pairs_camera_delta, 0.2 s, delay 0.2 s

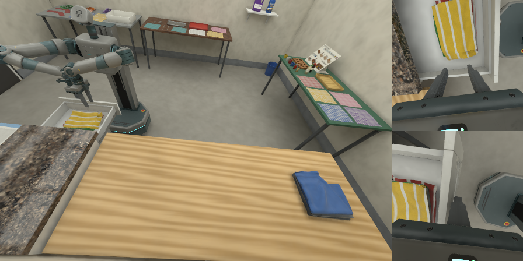R -1063 -265 1326, -11 74 66, 2 -67 74, 0. L -821 -211 1106, -12 69 72, 2 -72 69, 56. Base. Camera 1752, 11 -63 -77

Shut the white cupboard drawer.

R: position x=-2 y=+38 z=-26 rotation rx=-5.1 ry=-0.5 rz=-0.3 grip=+2 | L: position x=+0 y=+0 z=+0 | base forward=+0 left=+0 turn_left=+0.0
